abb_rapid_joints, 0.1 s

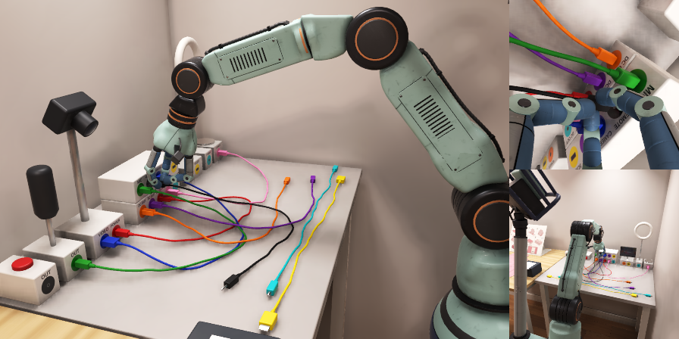R joints -5 17 78 -4 49 6, 638 40 83, 37 -1 -93, 93 1 37, 5, tips 0 -7 132, 12 4 145, -12 3 145. Torso joints 51. Base. Camera 149 843 446, 30 -89 -35, -95 -32 -2
MoveAbsJ [-4.8,17.5,77.6,-4.1,49.4,6.2], vmax, fine, tool0;
g_MoveTo 5.2;
Set_thumb [0.0,-7.4,132.1];
Set_index [11.8,3.5,145.4];
Set_middle [-11.7,3.3,145.1];
Set_torso [50.7];
Set_base [0.0,0.0,0.0];

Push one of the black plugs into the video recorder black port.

MoveAbsJ [-4.7,18.6,75.5,-4.0,50.2,6.0], vmax, fine, tool0;
g_MoveTo 0.0;
Set_thumb [0.0,-5.5,131.5];
Set_index [-6.9,-3.2,134.5];
Set_middle [7.0,-3.6,134.2];
Set_base [0.1,0.0,0.0];
